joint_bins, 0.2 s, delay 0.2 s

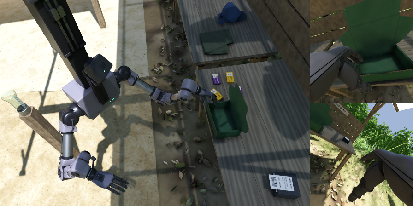R joints 25 40 135 51 -82 14, 521 -285 175, 39 18 -91, 82 38 42, 96, tips 15 -12 123, 26 105 124, 5 106 125, -16 106 122, -40 102 103. L joints 42 21 101 -6 -107 58, 589 457 136, 33 -12 -94, -43 -90 -4, 72, tips 15 -3 124, 24 -90 126, 5 -91 126, -15 -91 121, -37 -90 109. Torso joints 261. Base. Camera 987 -307 1346, -46 37 -81, 73 67 -11

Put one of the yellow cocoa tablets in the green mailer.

126 133 128 130 131 130 255 128 128 128 128 128 128 128 128 128 128 128 128 128 128 128 127 127 129 127 127 128 193 128 128 128 128 128 128 128 128 128 128 128 128 128 128 128 128 138 155 143
